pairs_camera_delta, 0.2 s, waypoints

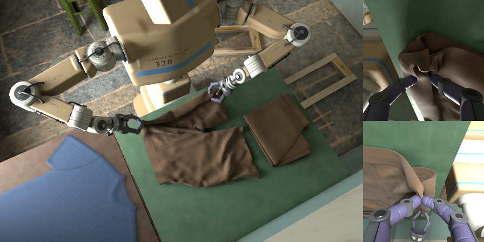R -187 9 1119, 57 -2 82, -44 -85 28, 0, tips 0 -12 145, 0 4 146. L 154 -130 1243, -47 29 83, 39 92 -10, 20, tips 0 19 146, 0 -18 147. Base. Camera 1159, 1 -33 -94

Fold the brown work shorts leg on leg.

R: position x=+0 y=+1 z=+0 rotation rx=+0.2 ry=+0.2 rz=-0.3 thumb thumb_x=+0 thumb_y=+24 thumb_z=-13 index index_x=+0 index_y=-33 index_z=-23 | L: position x=+0 y=+0 z=+0 grip=-12 thumb thumb_x=+0 thumb_y=-6 thumb_z=+0 index index_x=+0 index_y=+7 index_z=+0 | base forward=+0 left=+0 turn_left=+0.0
